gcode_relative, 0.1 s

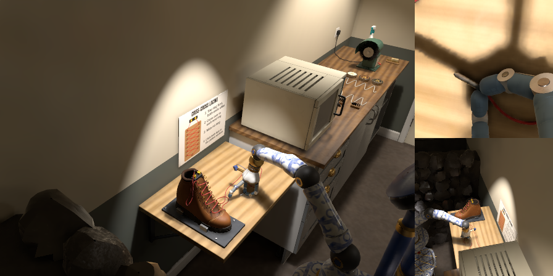R 578 -221 800, 10 17 -98, -51 -84 -20, 60, tips 0 -98 134, 8 0 131, -9 0 131. Base. Camera 121 1125 2038, 38 -75 -54, -87 -48 5

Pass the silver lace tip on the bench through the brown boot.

G91 G1 X0.1 Y0.0 Z3.7 A0.0 B0.0 C0.0 S44.9
